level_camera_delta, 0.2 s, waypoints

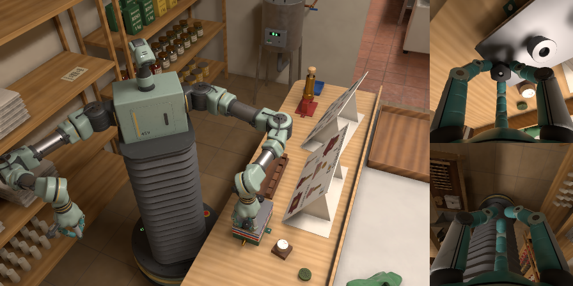R -552 1096 766, 0 100 0, -66 0 75, 14, tips 0 -15 147, 13 8 147, -13 8 146. L 61 1175 841, 0 100 0, 51 0 86, 34, tips 0 24 148, 22 -13 148, -22 -12 147. Base. Camera 1278, -4 67 74, 100 5 0

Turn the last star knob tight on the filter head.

R500500500500500500501t500500500i500500500m500500500 L500501500500559500484t500484491i480512488m517510490 B500500500
